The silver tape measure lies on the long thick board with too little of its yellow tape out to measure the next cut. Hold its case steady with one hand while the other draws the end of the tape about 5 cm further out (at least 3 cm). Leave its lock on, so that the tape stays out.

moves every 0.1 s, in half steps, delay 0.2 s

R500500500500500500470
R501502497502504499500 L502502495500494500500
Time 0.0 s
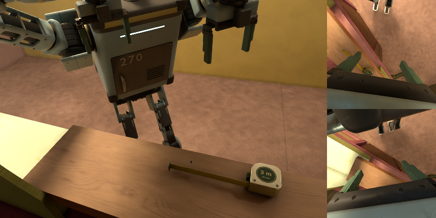C539 R453565401501600499590500544110e382526373 L534567379500600499590501543110e570526447

R503504490508512499500 L505506490498486501500
R508506480516526498500 L510514479494474500500
R512510470523540498500 L514520467492460501500
R519514459525552499500e488524490 L520524456491446503500
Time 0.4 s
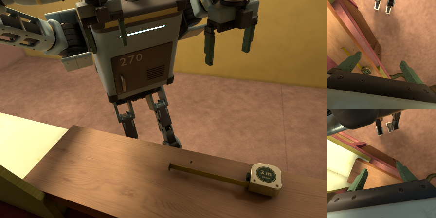C539 R453566399502600506594496534080e381528371 L535569377500600497585502553110e570526446

R526518448526560501500e490522491 L524526451487436505500
R529522440525568504500e498520490 L528528447486430507500
R534524436524572506500e502518489 L529528445486428509500
R538526431518574508500e507510491 L530528442485430512500
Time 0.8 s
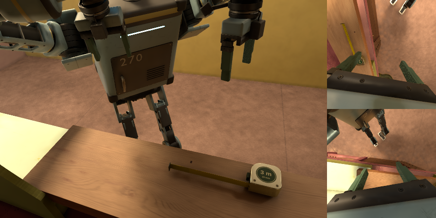C539 R459569388508597524599495489080e379534369 L540575367499599488552511585110e570528444

R541532425512576509500e514508491 L528532443484430514500
R543536420507578508500e516504492 L529532445483430519500
R548538416502578506500e523502492 L529530445483430523500
R551542413497576503500e529500492 L527534445484432525500
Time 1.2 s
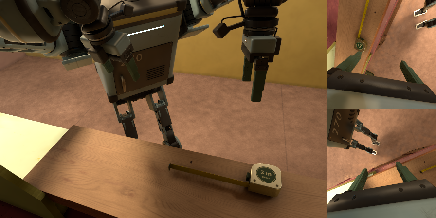C539 R468576372517595527577505436080e382535367 L546581354497597476499524597110e570532441

R554546410494578502500e533498492 L525536446485432529500
R556550409493576498500e536496493 L521536446486434531500
R559556410492572495500e543500490 L517540449487436535500
R556558415491566493500 L512542453488440536500
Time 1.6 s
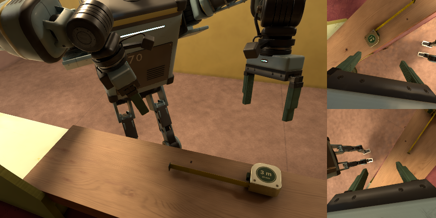C539 R479586352528595512528504404080e389535365 L552589342492592463446528580110e571537438

R553560425491560493500 L510540458489444538500
R546560440493550494500 L507540466492452535500
R538554458497538492500 L501534474494462530500e504520492
R526544473498526494500 L498526482496472523500
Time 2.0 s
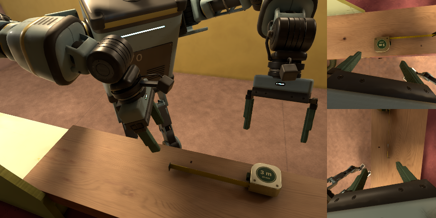C539 R491599336533594494483500401080e400537363 L554598333485586451413512548110e573544436

R516534486499516496500 L496518489495480517500
R511518494499510496500 L498510494497488510500
R504512499e504498500 L499508498500494504500
Re503492503
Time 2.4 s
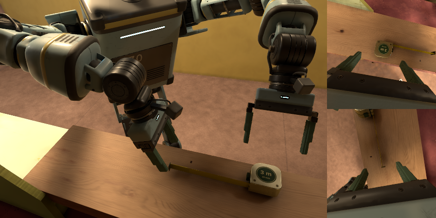C539 R495607332535593488468500405080e404540361 L554602330482582446406501533110e573547435

hold
hold
hold
R500502500500500500460 L499500498500500500482
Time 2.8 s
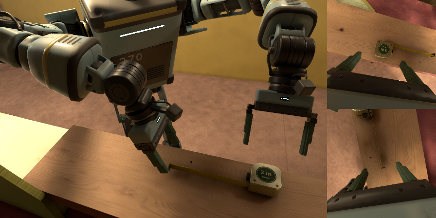C539 R495607332535593488468500405080e404539362 L554603330482582446405500532110e573547435

R500508500 L496508495
R499516498 L490518489
R499526496 L487530481500502500500
R499532496500502500500 L485538476
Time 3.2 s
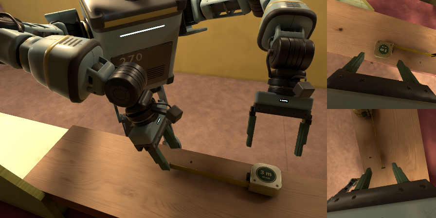C539 R495609332535593488468500405043e404540361 L553605328482582446405500532092e572548434

R497534499 L487540475
R498530501 L487534477
R500524500 L493526481
R500518500 L495520487
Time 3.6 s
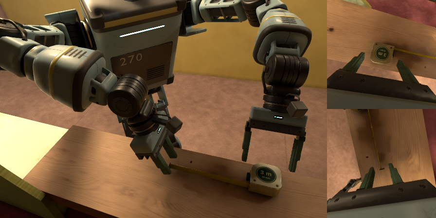C539 R495616331535593488467500406040e405543360 L550613323481582446405500533092e568554428

R500510500 L498512494
L499504496
hold
L500502500
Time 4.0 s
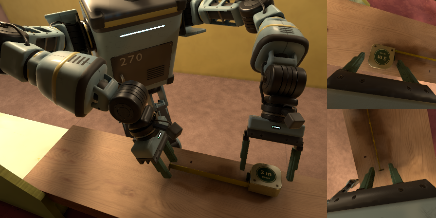C539 R495619331535593488467500406040e405544360 L549615321481582446405500533092e567557426

hold
hold
R500500500500500500460 L501500502500500500460
L500500500500500500460
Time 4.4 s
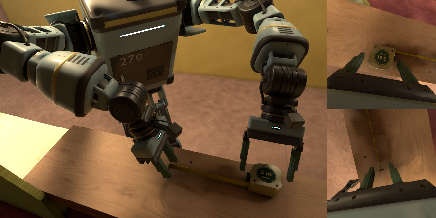C539 R495619331535593488467500406040e405544360 L549616321481582446405500533092e567557426

L500500500500500500460
L500500500500500500460
L500500500500500500460
L500500500500500500490
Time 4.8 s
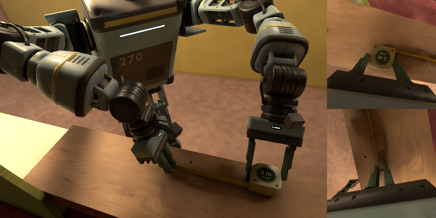C539 R495619331535593488467500405013e405544360 L549616321481582446405500533066e567557426

R498500501 L500500500500500500490
R492500503 L502500499500500500490
R487500505 L506500498
R477500508 L508500499500500500500
R469502509 L510500498
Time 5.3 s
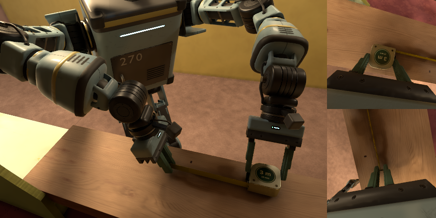C539 R494618332535593488467500406013e405543360 L549616321481582446406500533065e566557426

R466502511
R466500511
R466500511e463502503
R466502511e460514500
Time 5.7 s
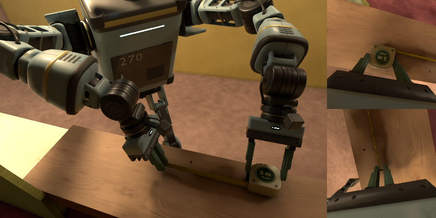C539 R488618334535593487467500406013e399542360 L549616321481582446406500533065e566557426

R471502508e466514500
R479502506
hold
hold
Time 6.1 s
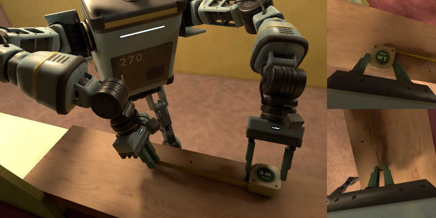C539 R483618335536593487467500406013e393544361 L549616321481582446406500533065e567557426

hold
hold
R496500501500500500540 L506500500500500500540
R496500501500500500540 L506500500500500500540
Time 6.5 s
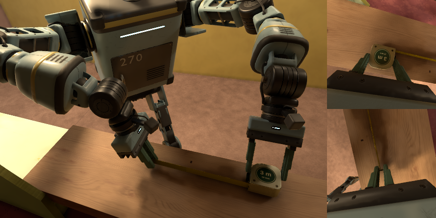C539 R483618335536593487467500406013e392544361 L549616321481582446406500533065e567557426

R498500501500500500537 L502500499500500500538
hold
hold
hold
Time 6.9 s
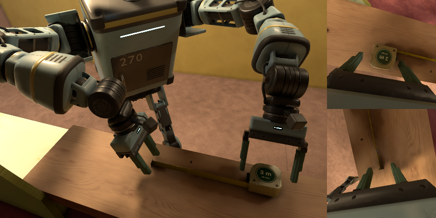C539 R482619335536593487467500406059e392544361 L550616321481582446406500533110e567557426

R500498500 L501498502
R500486500 L503486509
R500470500 L506470517
R498450501 L509448524
R494436502 L511432530
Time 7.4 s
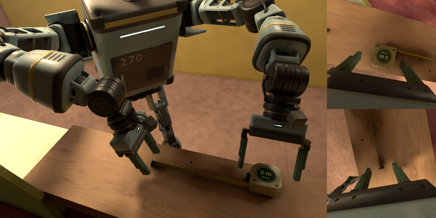C539 R482615335536593487467500406059e391543361 L551612323481582446406500533110e569555428

R491430503 L508424529
R487434505 L507428525
R488446502 L507440519
R490464502e491480512 L504458511
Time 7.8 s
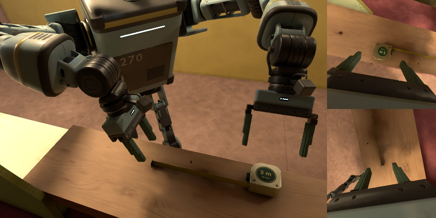C539 R480601336536593487467500406059e387539364 L553597329481582446406500533110e572546435

R496482501e496486508 L502480506
hold
R500502500
hold
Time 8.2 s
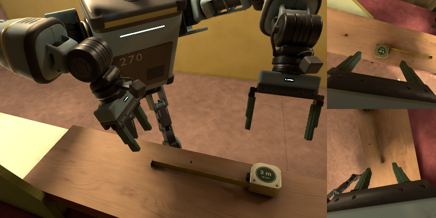C539 R479596337536593487467500406059e386536365 L553591331481582446406500533110e573543437

hold
hold
hold
hold
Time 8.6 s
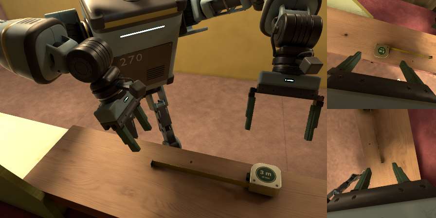C539 R479596337536593487467500406059e386536366 L553591331481582446406500533110e573543437

hold
hold
hold
hold
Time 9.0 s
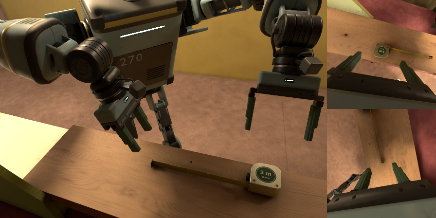C539 R479596337536593487467500406059e386536366 L553591330481582446406500533110e573543437

done
